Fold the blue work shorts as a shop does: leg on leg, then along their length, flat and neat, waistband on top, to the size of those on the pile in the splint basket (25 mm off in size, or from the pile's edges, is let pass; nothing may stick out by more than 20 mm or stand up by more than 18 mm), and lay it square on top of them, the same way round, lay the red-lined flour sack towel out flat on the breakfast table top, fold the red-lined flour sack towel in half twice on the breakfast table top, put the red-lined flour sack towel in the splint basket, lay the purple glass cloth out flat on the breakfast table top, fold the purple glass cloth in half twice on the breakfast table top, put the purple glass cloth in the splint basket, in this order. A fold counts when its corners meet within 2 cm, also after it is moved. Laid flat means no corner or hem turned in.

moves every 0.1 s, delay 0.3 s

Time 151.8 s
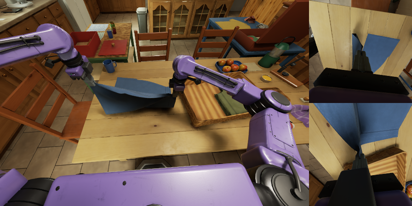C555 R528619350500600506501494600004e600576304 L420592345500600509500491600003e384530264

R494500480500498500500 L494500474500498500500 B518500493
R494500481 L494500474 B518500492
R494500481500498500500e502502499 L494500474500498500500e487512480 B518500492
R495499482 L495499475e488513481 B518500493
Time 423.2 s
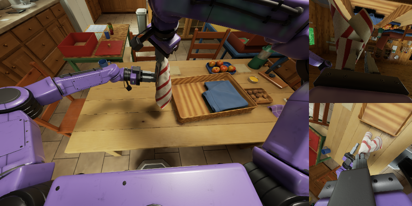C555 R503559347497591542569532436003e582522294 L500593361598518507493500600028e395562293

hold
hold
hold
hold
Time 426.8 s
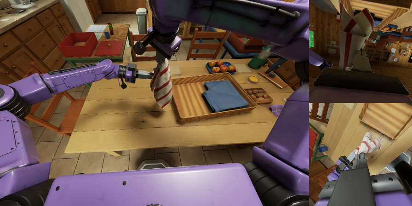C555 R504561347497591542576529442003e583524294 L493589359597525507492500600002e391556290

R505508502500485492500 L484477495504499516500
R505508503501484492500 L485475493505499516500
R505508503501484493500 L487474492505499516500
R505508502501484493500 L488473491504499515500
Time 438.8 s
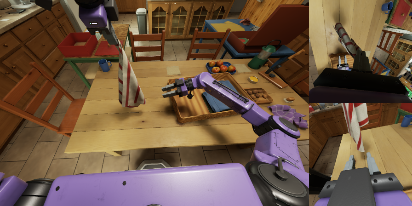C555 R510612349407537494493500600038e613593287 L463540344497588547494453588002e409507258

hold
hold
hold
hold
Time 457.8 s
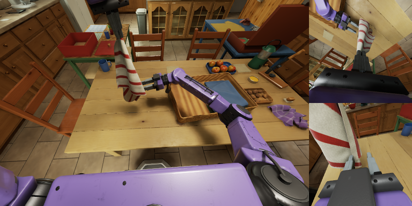C555 R478614363405531493493500600040e586599305 L468537348498597526413511453002e430503262

hold
hold
hold
hold
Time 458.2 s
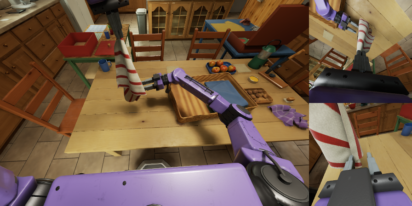C555 R478614363405531493493500600040e586599305 L468537348498597526413511453002e430503262

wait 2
R500500499
R502499497
R504499494
R506498492e508503495
R506498491
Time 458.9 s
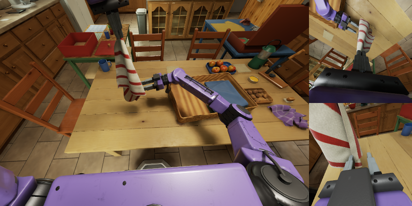C555 R478614363405531493493500600040e586599304 L468537348498597526413511453002e430503262

R505498492
R504499493
hold
hold
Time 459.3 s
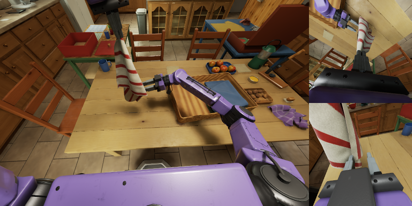C555 R480614361405531493493500600040e589600303 L468537348498597526413511453002e430503262

R500499499
hold
hold
hold
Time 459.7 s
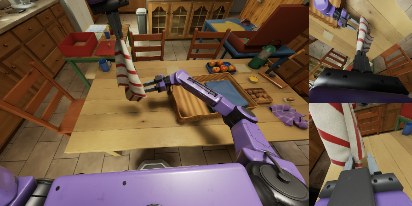C555 R481614359405531493493500600040e591600302 L468537348498597526413511453002e430503262

hold
hold
hold
hold
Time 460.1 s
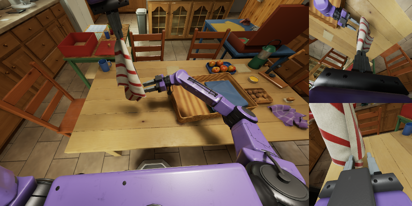C555 R481613359405531493493500600040e591600302 L468537348498597526413511453002e430503262

hold
hold
hold
hold
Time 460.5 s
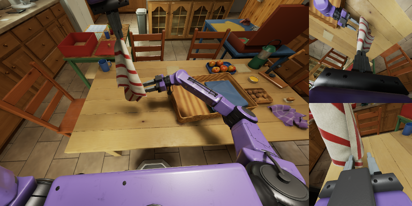C555 R481613359405531493493500600040e591600302 L468537348498597526413511453002e430503262

hold
hold
hold
hold
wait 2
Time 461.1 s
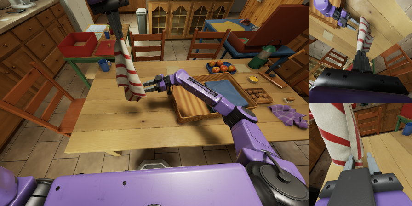C555 R481613359405531493493500600040e591600302 L468537348498597526413511453002e430503262

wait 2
R506498504500500500503
R513496508
R519493511
R520493510
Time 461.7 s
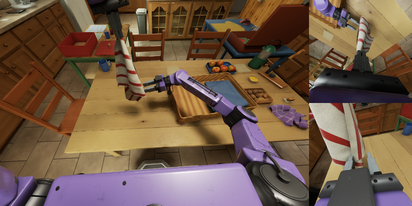C555 R481613359405531493493500600040e591600302 L468537348498597526413511453002e430503262

R518494508
R515495505
R509497503
hold
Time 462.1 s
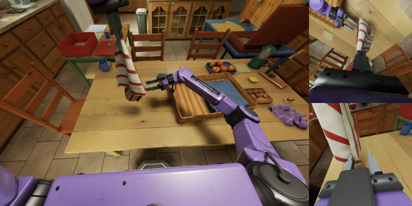C555 R486611362405531493493500600043e592598302 L468537348498597526413511453002e430503262

hold
hold
hold
hold
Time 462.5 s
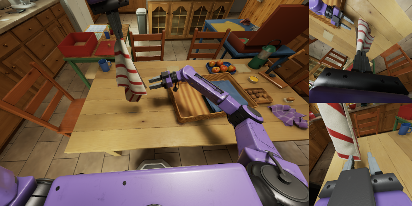C555 R490610364405531493493500600043e594597301 L468537348498597526413511453002e430503262

hold
hold
hold
hold
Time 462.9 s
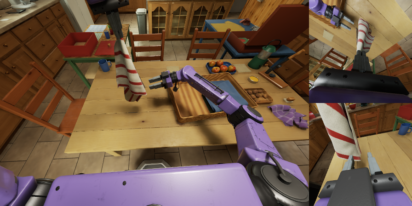C555 R490610364405531493493500600043e594597301 L468537348498597526413511453002e430503262

hold
hold
hold
hold
hold
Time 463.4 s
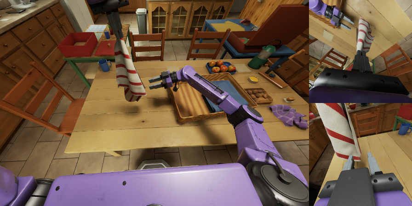C555 R490610364405531493493500600043e594597301 L468537348498597526413511453002e430503262

hold
hold
hold
hold
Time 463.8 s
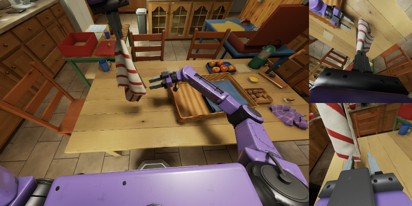C555 R490610364405531493493500600043e594597301 L468537348498597526413511453002e430503262

hold
hold
hold
hold
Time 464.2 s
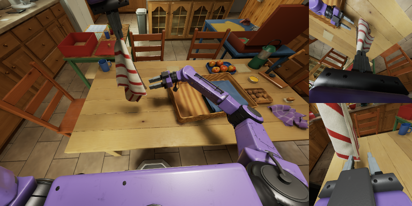C555 R490610364405531493493500600043e594597301 L468537348498597526413511453002e430503262

hold
hold
hold
hold
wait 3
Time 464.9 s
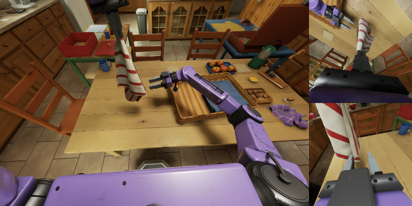C555 R490610364405531493493500600043e594597301 L468537348498597526413511453002e430503262

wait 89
R501502493501500500493
R501503487
R500504487
R497503492
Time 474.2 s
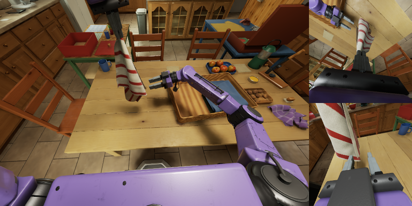C555 R490610364405531493493500600043e594597301 L468537348498597526413511453002e430503262

R492504497e495505500
R487504499e492505502
R485505499e490505504
R484504499e490504504
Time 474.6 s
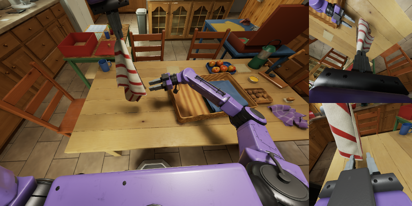C555 R490611360405531494493499600036e596598300 L468537348498597526413511453002e430503262

R485505499
R485504499
R486505499
R488504499
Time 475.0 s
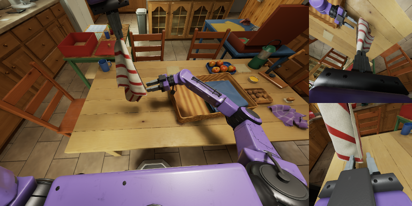C555 R485613360405531493493499600036e593599301 L468537348498597526413511453002e430503262

hold
hold
R500500500
hold
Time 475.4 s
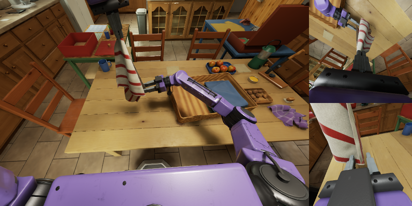C555 R480615359405531493493499600036e590601302 L468537348498597526413511453002e430503262

hold
hold
hold
hold
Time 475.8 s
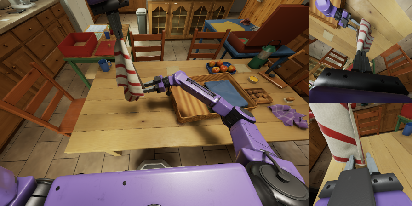C555 R479615359405531493493499600036e589601302 L468537348498597526413511453002e430503262

hold
hold
hold
hold
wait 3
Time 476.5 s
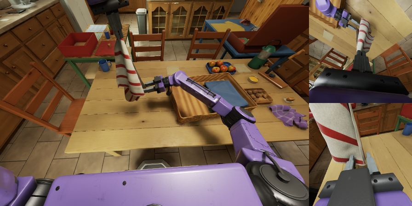C555 R479615359405531493493499600036e590601302 L468537348498597526413511453002e430503262

R500499500500500500492
R499500501
R498500502500500500492
R498501503
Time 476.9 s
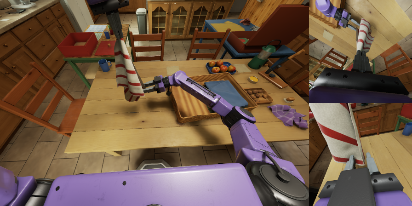C555 R479615359405531493493499600036e590601302 L468537348498597526413511453002e430503262

R498500503500500500492
R498500502
R499500501500500500495
hold
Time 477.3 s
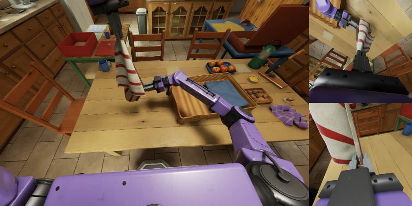C555 R479615360405531493493499600012e589601302 L468537348498597526413511453002e430503262

R500500500500500500497
hold
hold
hold
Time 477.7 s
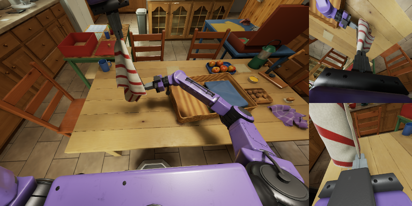C555 R479615361405531493493499600004e588601303 L468537348498597526413511453002e430503262

hold
hold
hold
hold
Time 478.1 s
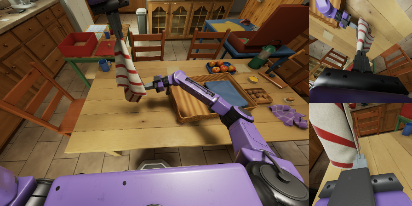C555 R479615361405531493493499600002e588601303 L468537348498597526413511453002e430503262

hold
hold
hold
hold
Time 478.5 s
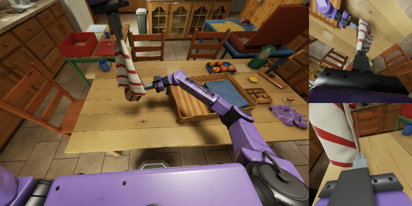C555 R479615361405531493493499600002e588601303 L468537348498597526413511453002e430503262

hold
hold
hold
hold
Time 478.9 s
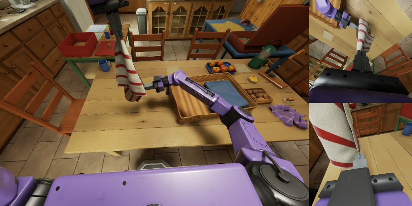C555 R479615361405531493493499600002e588601303 L468537348498597526413511453002e430503262

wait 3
R502496497500500498500 L498501498500504501500
R504492495500500496500 L496502496499508502500
R507487492500500494500 L493505493498513503500
R508485490500500493500 L491506491498516503500e482502499
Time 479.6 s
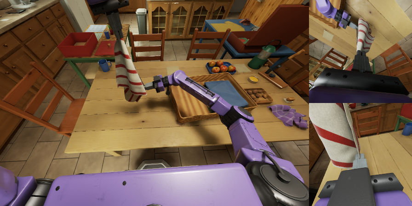C555 R479615361405531493493499600002e588601303 L468537348498597526413511453002e430503262

R509483489500500492500 L489508490498518504500e479503499
R509483488501500492500 L489509490497518504500e478504499
R509484488501499492500 L489510489497518504500e477506501
R510484488501499492500 L489510489497518504500e474508503
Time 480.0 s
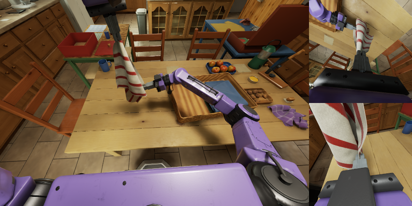C555 R481612358407536494493500600002e592596303 L466539346499597524407508464002e427503261

R510486487500499492500 L489511488497519504500e473509502
R510485487500500492500 L488512488497519504500
R510487486500500492500 L488513487497519504500
R511488486500500492500 L488513486497518504500e476510500
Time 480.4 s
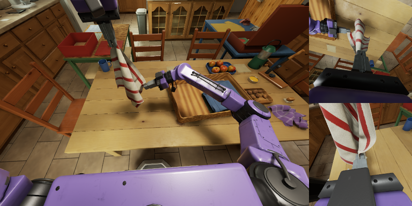C555 R484606354411545494493499600002e596590303 L462542343499598522401502486002e418505261

R512489485500499491500 L489513485497518503500e473514503
R512491484500499490500 L488514485496518502500e473515504
R511491484500498488500 L487515485494518501500e477514502
R511491483499498487500 L487517484493518501500e479513501
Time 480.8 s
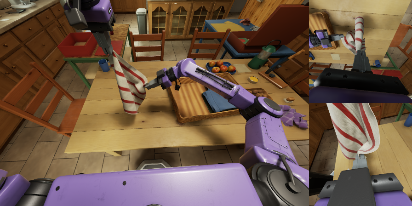C555 R488601350416553494493500600002e600583302 L458546338499598519400498508002e410508261

R512491482499497487500 L487518483493518500500
R514491482498497487500e502483500 L487519482493518500500
R514492481498497487500e501484500 L487520482493518500500
R514492481498497486500e500485501 L486521481493518501500
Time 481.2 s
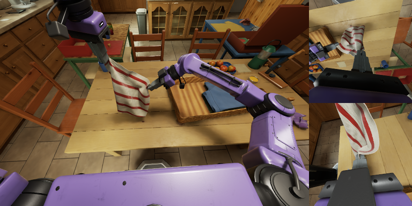C555 R492598344424564493491501600002e603577302 L454552333501599513405497530002e401513262

R513493480499497486500e500482500 L486522480493517501500
R513494480499497487500 L486523479493517500500
R513495480499497487500 L486523478493517500500
R514496480498497487500 L487523478493518500500
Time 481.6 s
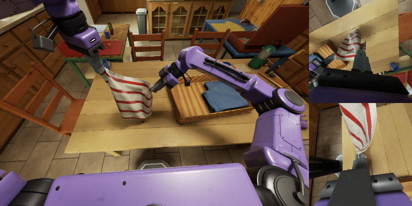C555 R497595338435575490489504599002e603571302 L449559327502600505414500550002e394518261

R514497480498497486500 L487523478493518500500
R514499478498497486500 L488523477492518500500
R514500478497496485500 L489523475492517498500
R514501476496495485500 L490524473493516497500
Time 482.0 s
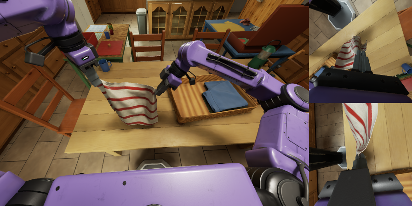C555 R501594331448585487487507599002e603565301 L445567319502600496426504567002e387523260

R514501476495494485500e492486503 L491525471493515495500
R514501476495494485500e491487503 L491525471493514495500
R514502477494494485500 L492524470493513494500
R513502477494494485500 L493524470493513495500
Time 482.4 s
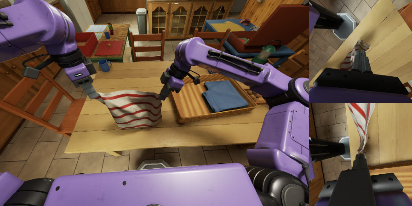C555 R506593324462591484485511598002e602558301 L441574312502599488440511579002e381529258

R513502477495495486500 L494523469493513495500
R512502477495495486500 L494523469493513495500e485526490
R513503477495495486500 L494523469494513495500e485529489
R512504479495495487500 L494522470494512495500
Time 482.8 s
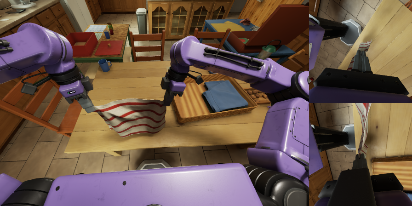C555 R511594316480595476481520596002e600553302 L438583302506598480455521587002e375538254

R509504483496496489500 L496518475495510497500
R507502488497497493500 L497513482496507498500
R504501493498498496500 L499507490498504499500
L500503496
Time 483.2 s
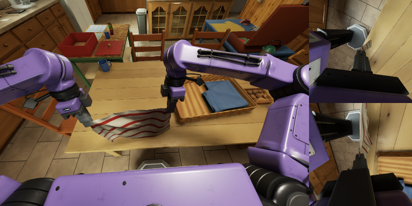C555 R516595307500595469479530593002e597548302 L436592290508595471472530591002e369547250

hold
R500500500
hold
hold
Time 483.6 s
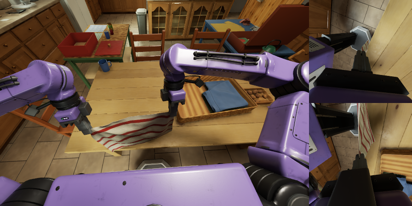C555 R518596304508594467478534592002e595546302 L435596285508594467479534592002e368551248

hold
hold
hold
hold
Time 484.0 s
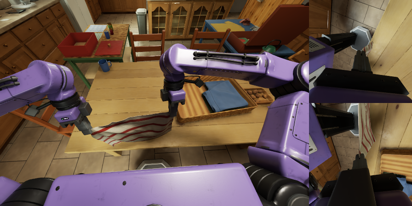C555 R518596304508594467478534592002e595546302 L435596285508594467479534592002e368551248

hold
hold
hold
hold
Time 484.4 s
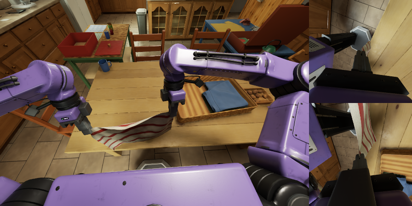C555 R518596304508594467478534592002e595546302 L435596285508594467479534592002e368551248

hold
hold
hold
hold
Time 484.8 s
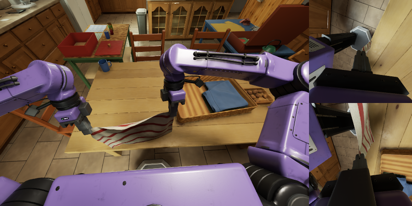C555 R518596304507594467478534592002e595546302 L435596285508594467479534592002e368551248

hold
hold
hold
hold
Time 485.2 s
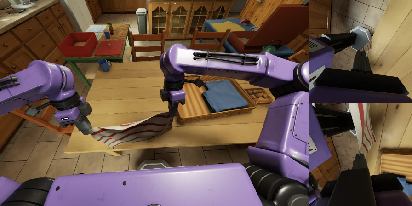C555 R518596304507594467478534592002e595546302 L435596285508594467479534592002e368551248

hold
hold
hold
hold
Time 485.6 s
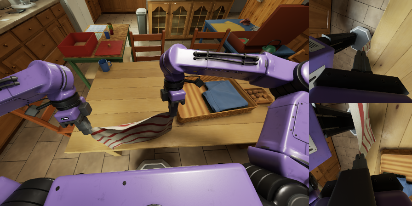C555 R518596304507594467478534592002e595546302 L435596285508594467479534592002e368551248

hold
hold
hold
hold
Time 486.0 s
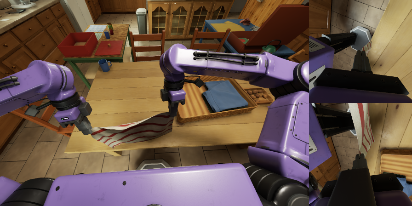C555 R518596304507594467478534592002e595546302 L435596285508594467479534592002e368551248

hold
hold
hold
hold
